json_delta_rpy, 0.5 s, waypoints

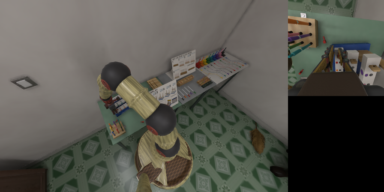R 546 148 96, 1 0 -100, 100 6 1, 18. Camera 37 152 969, 46 -33 -82, -58 -82 0

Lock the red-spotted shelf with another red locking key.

{"arm": {"position": {"x": -9.1, "y": 1.9, "z": 19.7}, "rotation": {"roll": 0.0, "pitch": -0.1, "yaw": 1.5}, "grip": 0.16}}
